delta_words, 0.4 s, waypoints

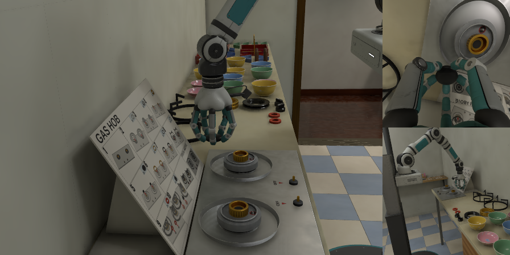R 46 435 1071, 0 100 0, -68 0 -73, 42, tips 0 -27 146, 27 -9 146, 18 24 146, -18 24 146, -27 -9 146. Base. Camera 521, -2 35 94, 100 4 0

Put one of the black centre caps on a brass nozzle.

R right 25 near 142 tipaway 0 close 14t500513494i482506491m489484492r511486492l517506491 B500500500
